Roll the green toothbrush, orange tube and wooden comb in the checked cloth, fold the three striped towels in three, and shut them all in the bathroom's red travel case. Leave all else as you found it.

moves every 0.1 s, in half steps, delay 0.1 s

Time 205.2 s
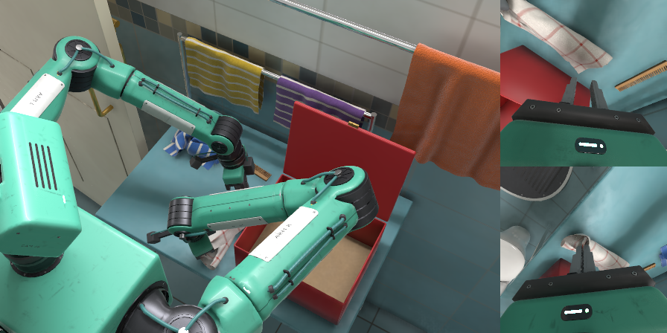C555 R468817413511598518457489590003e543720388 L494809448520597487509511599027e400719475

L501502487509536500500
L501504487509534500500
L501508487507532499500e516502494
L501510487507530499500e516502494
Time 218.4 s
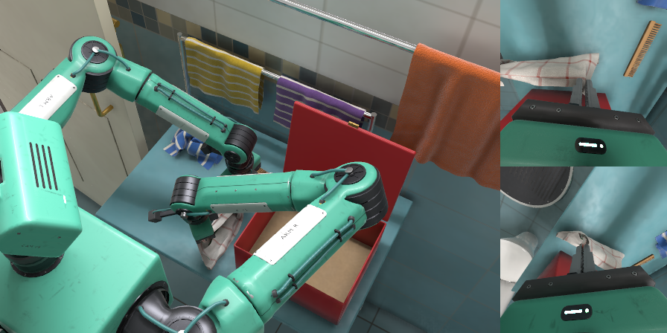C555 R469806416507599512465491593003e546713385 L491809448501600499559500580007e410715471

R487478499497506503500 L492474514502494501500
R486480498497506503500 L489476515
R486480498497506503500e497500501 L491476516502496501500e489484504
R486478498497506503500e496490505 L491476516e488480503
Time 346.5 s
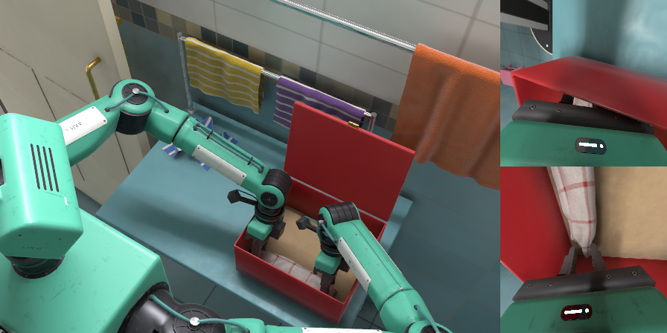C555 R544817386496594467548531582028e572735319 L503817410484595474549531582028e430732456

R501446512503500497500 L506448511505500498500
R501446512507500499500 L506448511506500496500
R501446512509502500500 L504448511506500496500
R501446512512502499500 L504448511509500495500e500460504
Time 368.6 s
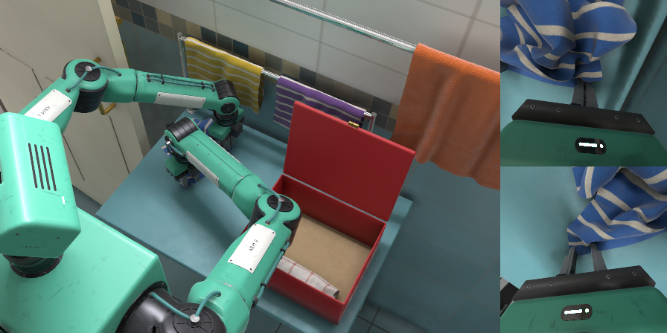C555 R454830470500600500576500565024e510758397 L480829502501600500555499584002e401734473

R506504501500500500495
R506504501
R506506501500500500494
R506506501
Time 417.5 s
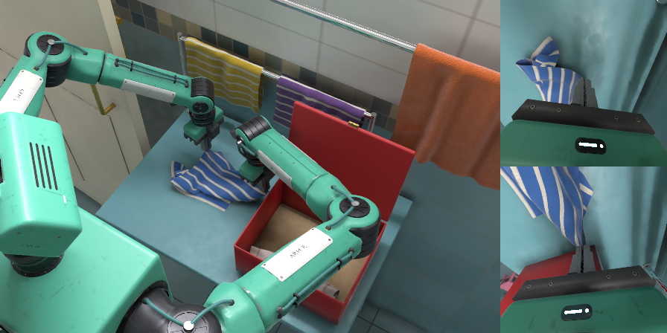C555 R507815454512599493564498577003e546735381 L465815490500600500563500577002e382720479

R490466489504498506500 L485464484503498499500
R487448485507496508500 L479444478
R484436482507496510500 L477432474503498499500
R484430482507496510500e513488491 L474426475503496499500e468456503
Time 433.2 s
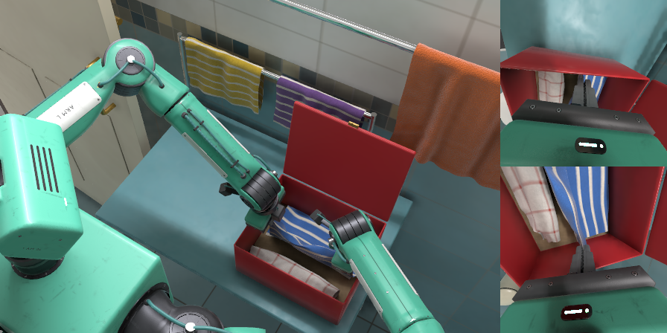C555 R558804397516597517548477585003e573723300 L510803424512597520548477584002e435700454

R502520505493502490500 L500520504
R506516511493502492500e503506537 L504518511
R508514517493502492500e503506543 L510516518500500500500
R510514522493502492500e502506545 L512514521497500501500
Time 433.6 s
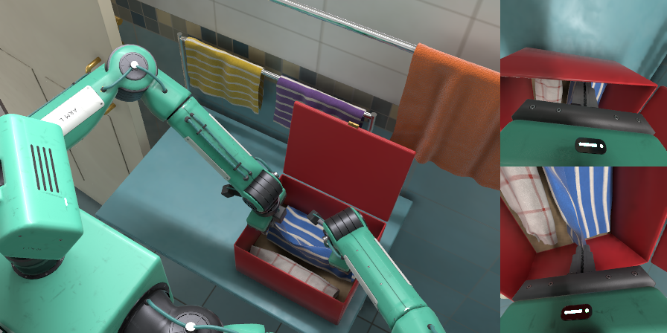C555 R559808399522597512548479585003e573726307 L511808426511598519548478585002e435705454

R512514523493502492500 L512514523
R512512523495502491500 L512512523
R511512520495502491500 L510512522e507512494
R511510520494502493500 L509512519e507512494
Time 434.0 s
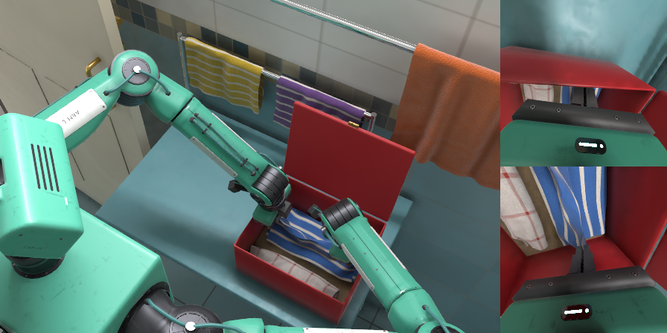C555 R562812404528596507548480585003e574727315 L514811431511598518548479585002e436709454

R511510520496502494500 L511510520e503522499
R511512520498502495500 L511510520e498534504
R511512520500500496500e498512514 L511512520e494544504
R509508519500500496500e496506523 L510512518503500499500e497536503
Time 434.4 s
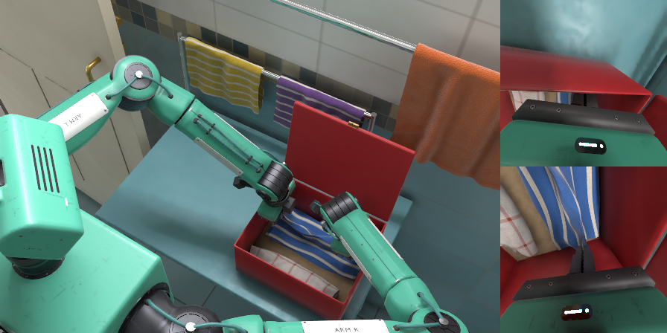C555 R565815408532595504549480585003e573729322 L517814436511598518548479585002e436712454

R506508516502500496500 L506508516
R506506511502500496500 L504506511
R503502508 L503502508501500498500
hold
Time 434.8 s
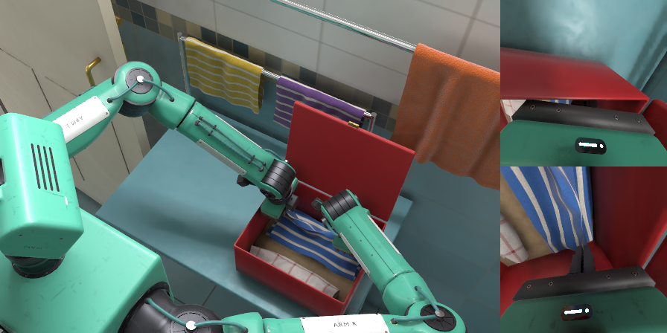C555 R567817412534594504548478585003e572730325 L519816439511598519548478585002e435717454

L497500501
R498498499
R498498499
hold
R498498499500500500520 L498498499500500500520
hold
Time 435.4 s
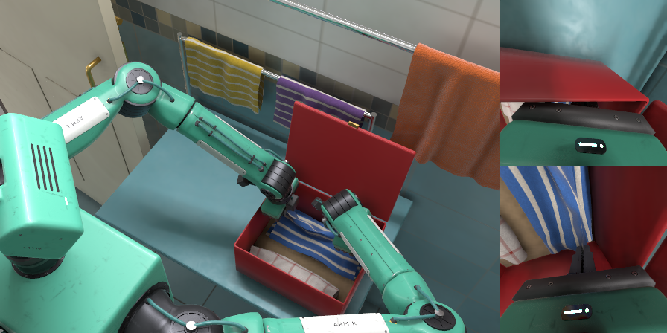C555 R567817412534594505548478585003e572731326 L519817440512597519548477585002e435718454

hold
hold
hold
hold
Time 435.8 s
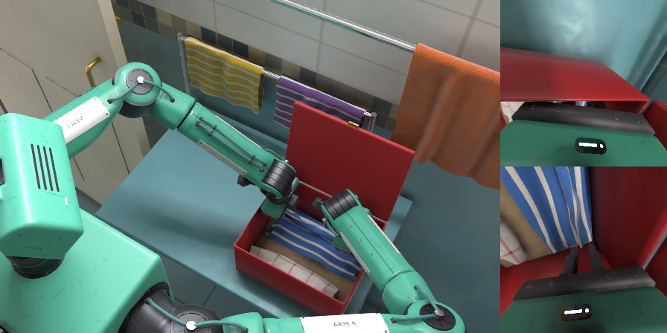C555 R568817412534594505548478585023e572731326 L519817440512597519548478585022e435718454

hold
R492482499 L495484496
R487466499 L492466494501500498503
R481450498501500503500 L491450491
R477440496502500505503e501490498 L490440489500498500500e493462506
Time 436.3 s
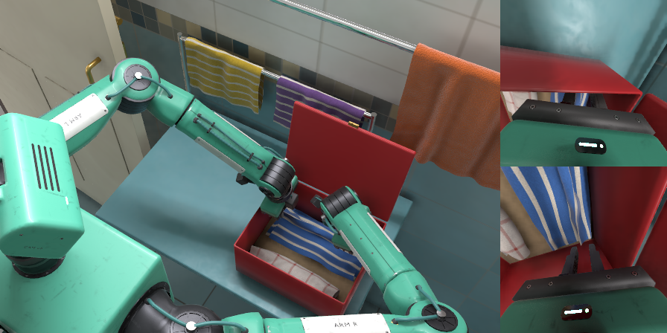C555 R566813412534594505548478585023e573729325 L518812439512597520548477585025e435716455

R478436495503500508500e505474485 L491436487497500503500e495458502
R479434493501498512500 L491434487494500504500e494464504
R477434492500498515500 L490434489493500506500
R477436492498498519503 L489436491491500505503
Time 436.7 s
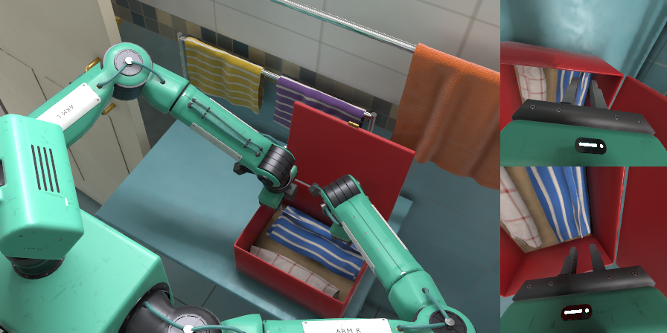C555 R562799411527596506549481585026e574724322 L517798436510598517548480585025e433706457

R476436496500496520500 L491438491491498505500
R475438497500494520500 L491440491491498505500
R477444498499494517500 L490448493491496505500
R480450500501492513500 L490454498494494504500e492480503
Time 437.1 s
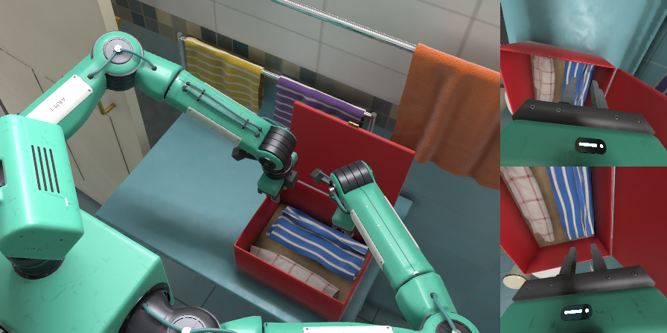C555 R557786410513599507548488587029e574720317 L515785434507599511548488587028e429701458

R484462502500492511500 L491466500497494503500e496482500
R487474499499496508500 L491476500497496501500
R491486500500498504500 L494488499
hold
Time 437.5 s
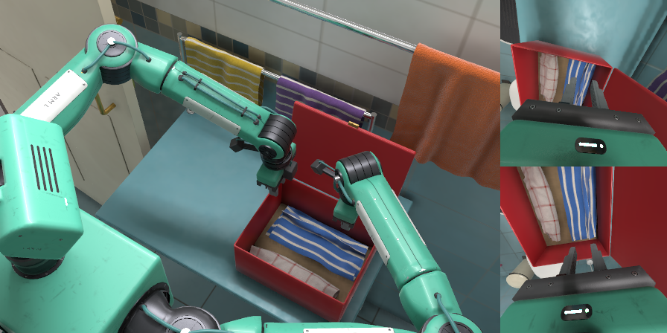C555 R554779410505600507545492589029e574717316 L514779434505600508545491589028e427697459

hold
hold
hold
R495498502501494498506 L489496504501492498503
R491498505499486497515 L481492509499484497500
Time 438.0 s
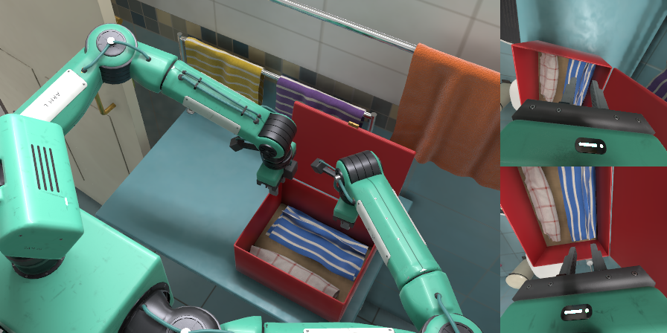C555 R554779410505600507544491589029e574717316 L514779434505600508544491589028e427696459

R486500507498478499500 L474488514499476497500
R485500509498472499508 L470488517502472496500
R484502510498470499500 L468488518502470496500
R484502510499472497509 L468486516500470496500e475482513
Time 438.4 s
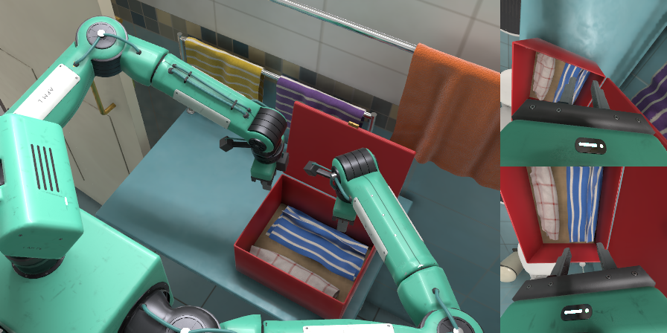C555 R552779412504600507528492596052e574717318 L508777438506599509527489596031e423694462

R485504509499472497500 L469486519500472496500
R485504509498470499508 L468486516500472496503
R485506509496472498500 L469486515502472496500
R485506509497472497506 L470484517502472496500
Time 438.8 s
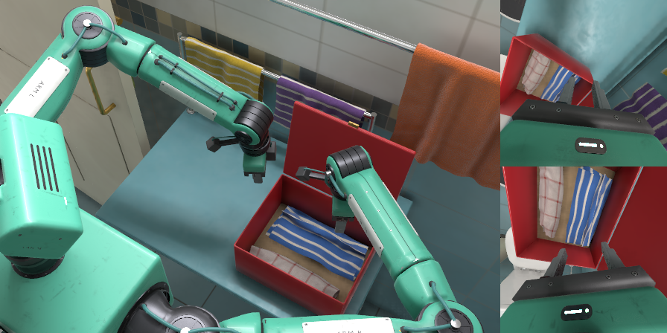C555 R549781414504600506506493600069e574718321 L502774441507599511505489599034e416690465

R485506509499472497500 L472486518500474496500
R485506509498472499505e499498517 L473486516500474496500
R485508509498472499500e499498517 L473486516502474496500
R485510509498472499506 L472484518502474496503
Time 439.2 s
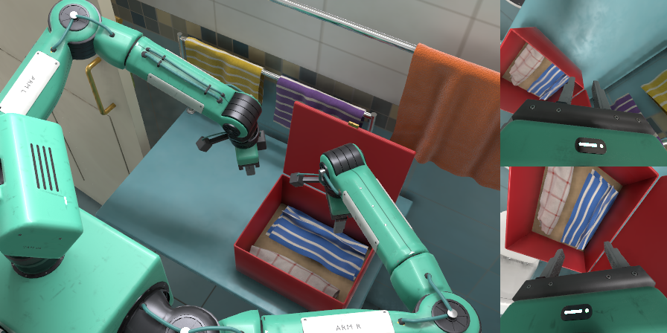C555 R546783416504600505485495599080e574718325 L497771445508599513484489598034e410687468

R485512509498472499500 L474486519501476494500e475484506
R485514509497470501505 L475486517501476494500
R485516509497470501500 L477484518501476494500
R488518508498470499506 L477486518500476496500
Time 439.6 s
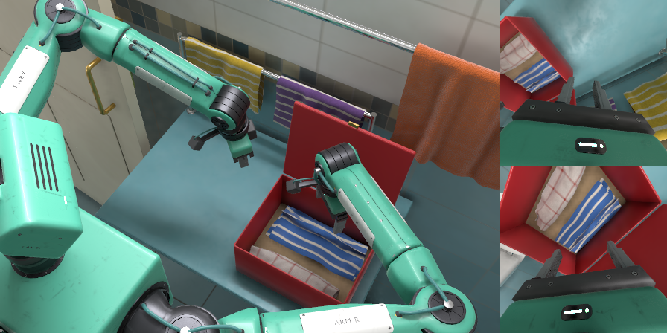C555 R544786418502600504463497593091e573719328 L491769449510598515466489593037e404683469

R489520506498472499500 L477486518500476496500
R489522506498472499504 L480486515501476494503
R490524507498472499500 L483486514501476494500
R491526505499470497503 L483490512502478496500
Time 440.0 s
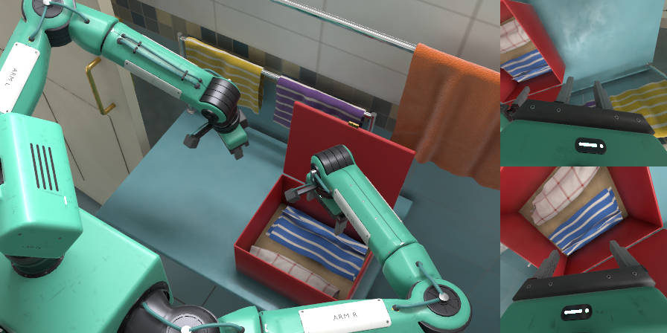C555 R542791420502600503444499583101e573721331 L487766453511598517449491585040e399681470

R494536504499468497500 L483490512502478496500
R495544502500464500500 L484490510501480494500
R495552502500464500500 L487492509501480494500e487492501
R495556502501466498505 L487492509500480496500e489492500
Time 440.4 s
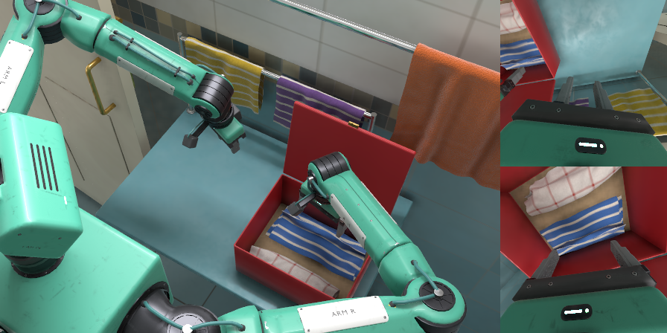C555 R541800421502600503425499566104e572724334 L485764456512597519436493576040e395680471

R497558503501474498500 L490492508500480496500e490496502
R497560501498482499500 L490492508499480493500e488498503
R497556501 L490492508499480493500
R498554499501498498500 L488492508500480496500
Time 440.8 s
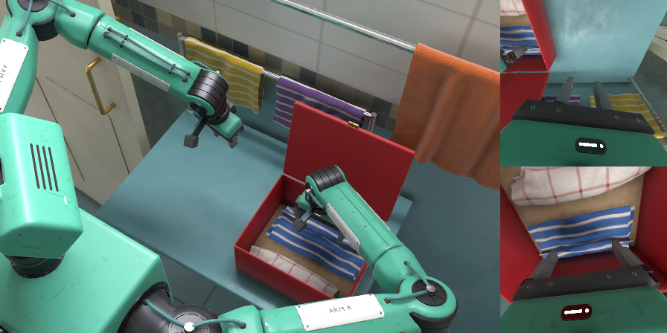C555 R541814422502600502414501551109e571729336 L483763458513597520424496565040e392678471

R498548499 L490492507500482496500
R498544499e493514515 L491494505500484496500
R497532501e494510513 L494496504500488496500
R500520500 L494496504499492497500
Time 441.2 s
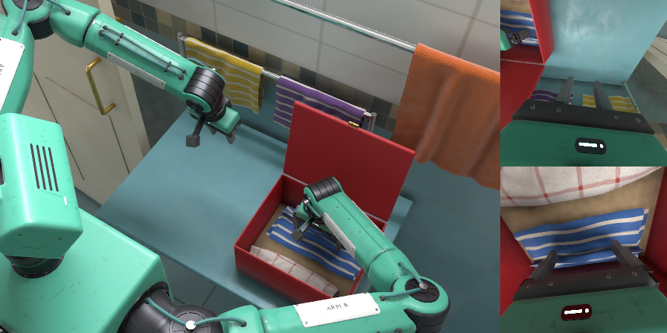C555 R541824422502600503414501551109e569734339 L481762459513597522416499555040e390677471

R498508499
R498500499 L496498498500498500500
hold
hold
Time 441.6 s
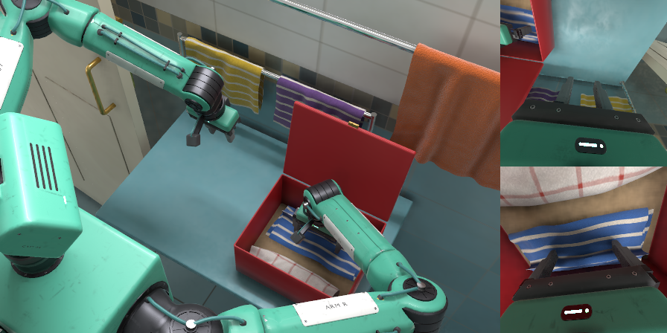C555 R541826422503600503414501551109e569735339 L481762460513597522415500552040e389677471

hold
R498498499
R498500499
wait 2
R498500499
hold
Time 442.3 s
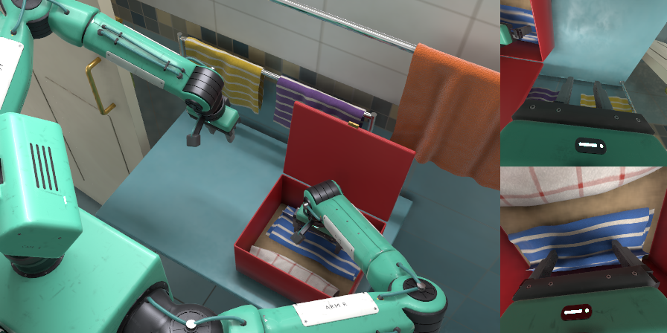C555 R541827422503600503414501551109e569735339 L481762460513597522415500552040e390677471

hold
R496500498
R495500496
R494500493
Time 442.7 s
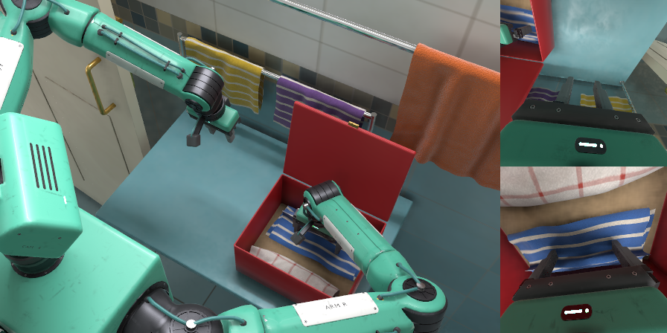C555 R541827422503600503414501551109e569735339 L481762460513597522415500552040e390677471

R492500490
R491500487
R490500484
R490500484
